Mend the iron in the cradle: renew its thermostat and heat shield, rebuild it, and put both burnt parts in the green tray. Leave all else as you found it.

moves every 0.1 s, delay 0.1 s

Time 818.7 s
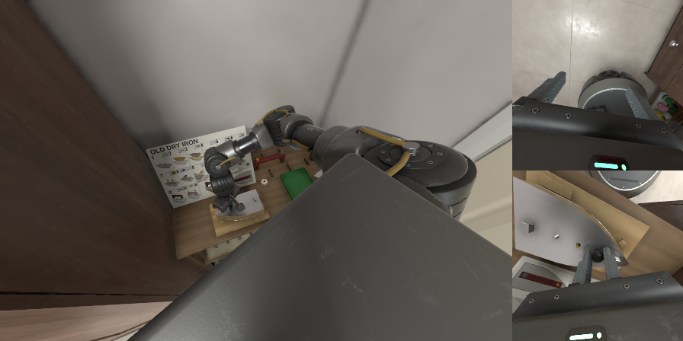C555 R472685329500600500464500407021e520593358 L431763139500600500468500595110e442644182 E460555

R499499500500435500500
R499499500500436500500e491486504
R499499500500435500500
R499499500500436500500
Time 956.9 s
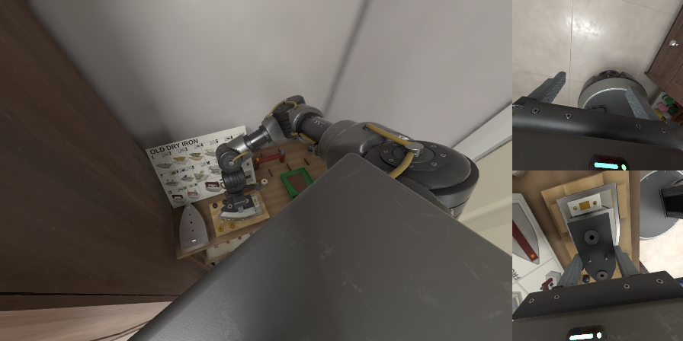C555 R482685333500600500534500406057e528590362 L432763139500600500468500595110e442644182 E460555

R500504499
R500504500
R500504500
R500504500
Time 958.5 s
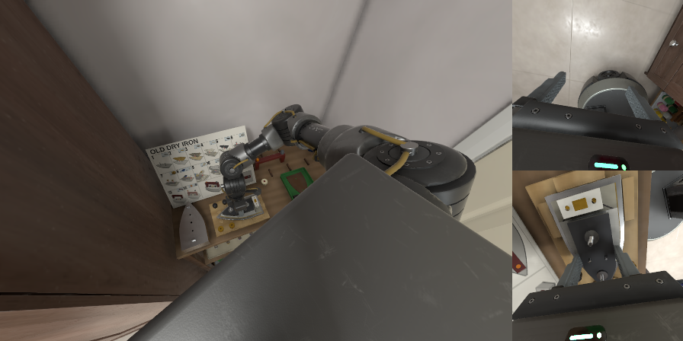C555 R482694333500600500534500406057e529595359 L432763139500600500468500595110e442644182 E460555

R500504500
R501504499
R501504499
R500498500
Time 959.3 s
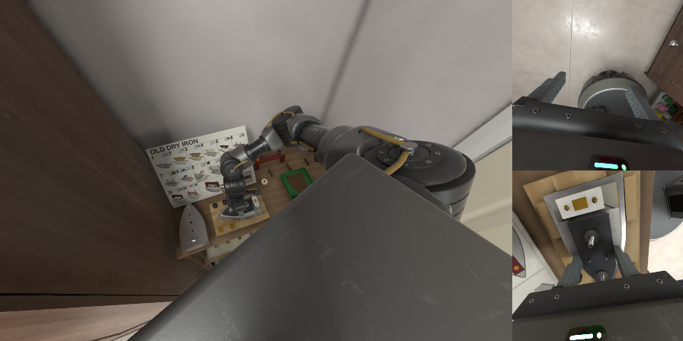C555 R481695333500600500534500406057e529596359 L432763139500600500468500595110e442644182 E460555

hold
R500500499500500500516
hold
hold
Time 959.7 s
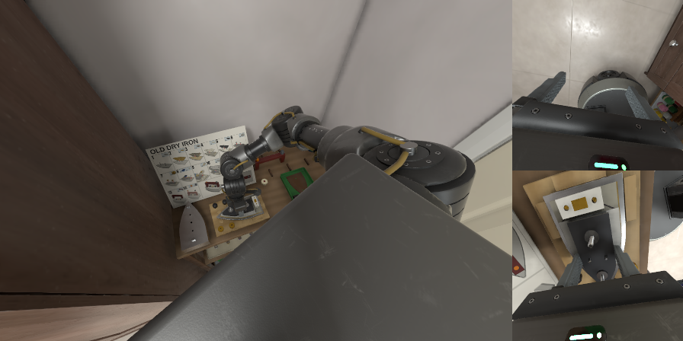C555 R481695333500600500534500406070e528596359 L431763139500600500468500595110e442644182 E460555

R501500500
hold
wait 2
R500491500
R500482500
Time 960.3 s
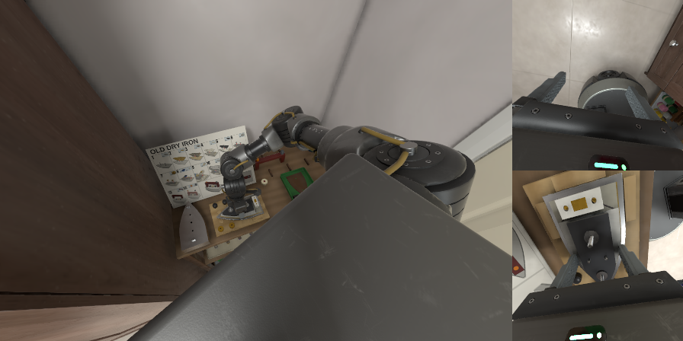C555 R482695333500600500534500406073e529595359 L431763139500600500468500595110e442644182 E460555

R500473500
R500470499500499500463
R499473496500494500500
R496480492500487500500
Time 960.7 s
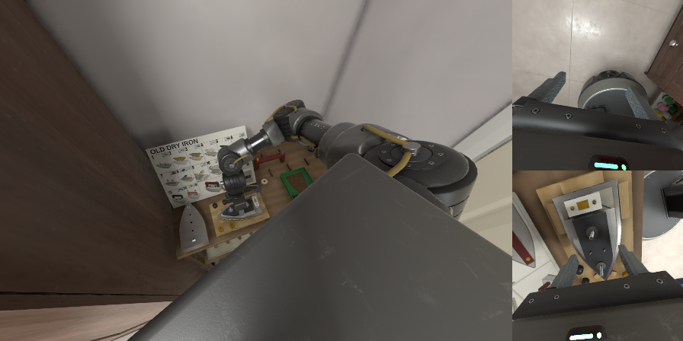C555 R482685333500600500535500406069e529590362 L431763139500600500468500595110e442644182 E460555

R494488484500472499500
R491493478500459499500e475493496
R489498473500450499500e471496493
R488502472500448500500e471499491
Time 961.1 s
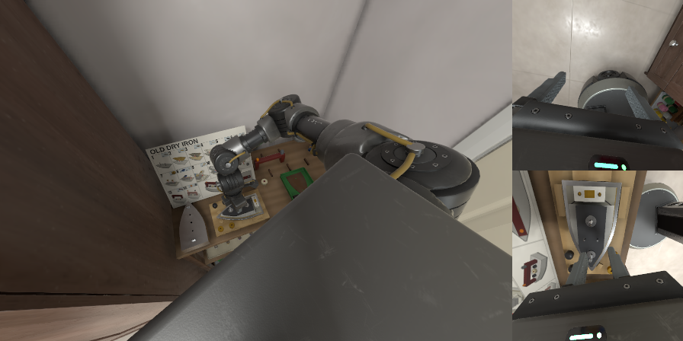C555 R479680326500600500570500429036e521587361 L431763139500600500468500595110e442644182 E460555

R490507474500447500500e474502490
R492509479500448500500
R494511484500454500500
R496512489500463500500
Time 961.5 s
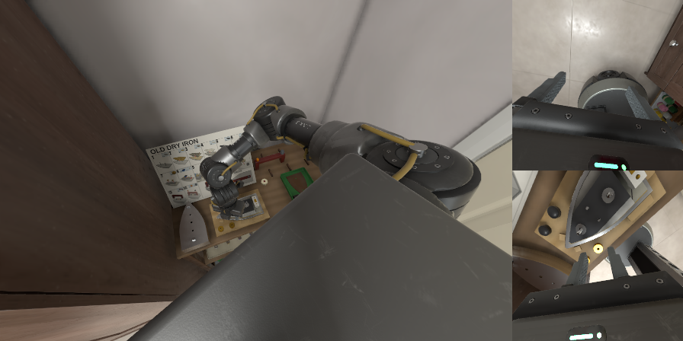C555 R475683317500600500600500492036e511588357 L432763139500600500468500595110e442644182 E460555

R498512494500477500500
R499510497500489500500
R500507499
hold
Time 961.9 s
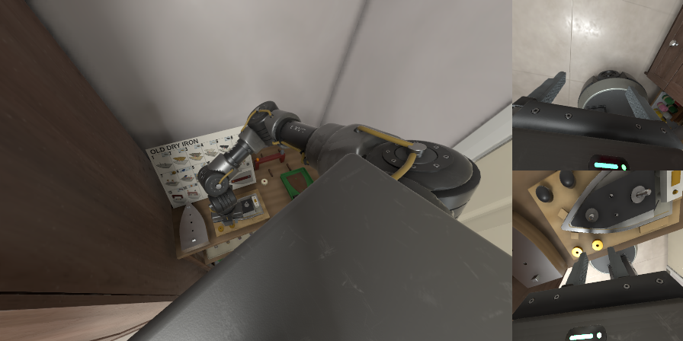C555 R474687314501600500598499521036e510591355 L432763139500600500468500595110e442644182 E460555

hold
hold
hold
R500508501500506501500
R500517502500511501500
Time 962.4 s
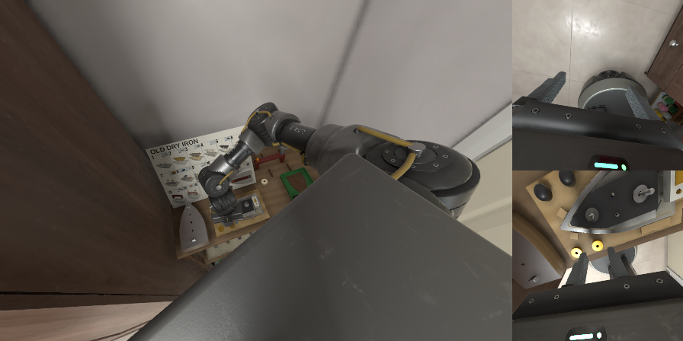C555 R474688314500600500598500520036e510591355 L432763139500600500468500595110e442644182 E460555

R501523501500510500500
R500523500
R500519500
R500514500
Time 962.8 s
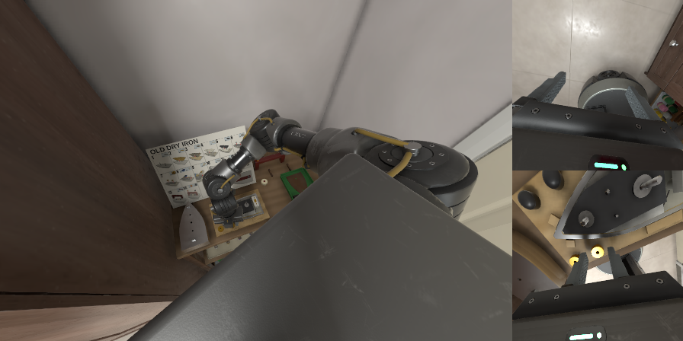C555 R474696314500600500600500510036e512597352 L431763139500600500468500595110e442644182 E460555

hold
R500502500
hold
R500500500500500500482
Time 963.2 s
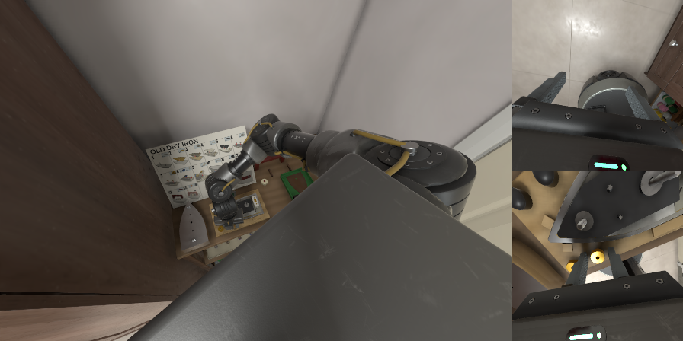C555 R474699314500600500600500510036e512598352 L431763139500600500468500595110e442644182 E460555

R500500500
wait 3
R500500500500500500494
hold
hold
R500497500500490500500
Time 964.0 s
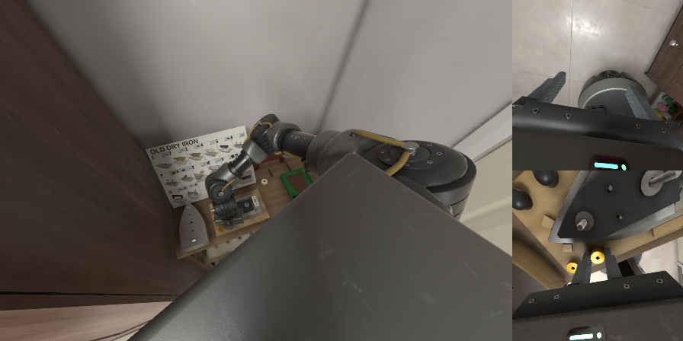C555 R474699315500600500600500510024e512598352 L431763139500600500468500595110e442644182 E460555

R500494500500479500500e494489504
R500490500500465500500e490483505
R500488500500455500500e488480506
R500484500500449500500e488478506
